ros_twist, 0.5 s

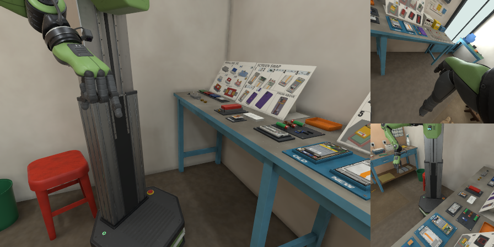R 298 -332 206, 0 0 -100, 100 0 0, 72, tips 15 -12 123, 15 105 124, 6 44 75, -10 40 66. Base. Camera 668 -575 319, -49 80 -35, 85 52 0

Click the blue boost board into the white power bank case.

twist: {linear: {x: 0.005, y: 0.000, z: -0.002}, angular: {x: 0.00, y: 0.01, z: 0.00}}
gripper: {position: 0.071}
thumb: {thumb_x: 0.000, thumb_y: 0.000, thumb_z: 0.000}
index: {index_x: 0.000, index_y: 0.000, index_z: 0.000}
middle: {middle_x: 0.000, middle_y: 0.000, middle_z: 0.000}
ring: {ring_x: 0.000, ring_y: 0.000, ring_z: 0.000}
cmd_vel: {linear: {x: 0.263, y: 0.000}, angular: {z: 0.003}}
